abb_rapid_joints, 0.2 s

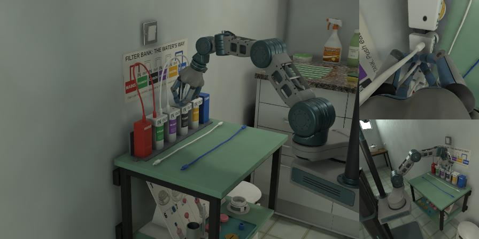R joints -73 74 41 59 -21 57 -138, 688 222 162, 37 19 -91, -86 43 -26, 9, tips 0 -16 156, 15 0 156, 0 13 156, -14 0 156. Torso joints 527. Camera -655 1367 719, 72 -61 -34, -64 -76 1
MoveAbsJ [-72.7,74.3,40.7,59.3,-21.0,56.5,-137.5], vmax, fine, tool0;
g_MoveTo 9.5;
Set_thumb [0.0,-15.8,156.0];
Set_index [14.5,0.0,155.6];
Set_middle [0.0,12.7,156.2];
Set_ring [-14.2,0.0,156.2];
Set_torso [526.6];

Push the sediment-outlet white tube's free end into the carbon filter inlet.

MoveAbsJ [-72.7,74.3,40.6,59.3,-21.1,56.5,-137.5], vmax, fine, tool0;
g_MoveTo 32.4;
Set_thumb [0.0,-26.8,157.0];
Set_index [26.5,0.0,157.6];
Set_middle [0.0,26.7,157.2];
Set_ring [-26.2,0.0,157.2];
